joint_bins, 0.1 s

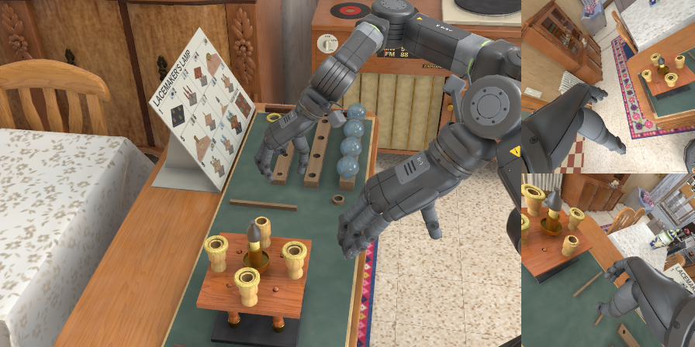R joints 98 52 -93 113 65 -70 59, 495 -188 216, 0 1 -100, 99 12 0, 50, tips 15 14 125, 23 79 125, 7 79 125, -10 40 66, -21 39 60. L joints 116 59 -67 117 90 -104 57, 380 245 432, 0 0 -100, -100 0 0, 96, tips 15 12 123, 21 -106 124, 4 -106 125, -13 -107 122, -28 -104 102. Torso joints 364. Base. Camera 545 818 994, 0 -79 -61, -100 4 -6

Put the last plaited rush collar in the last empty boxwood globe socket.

125 138 125 128 125 134 124 134 128 128 128 128 128 128 128 128 128 128 128 128 128 128 128 127 129 128 129 127 129 129 255 128 128 128 128 128 128 128 128 128 128 128 128 128 128 128 130 128 128 128
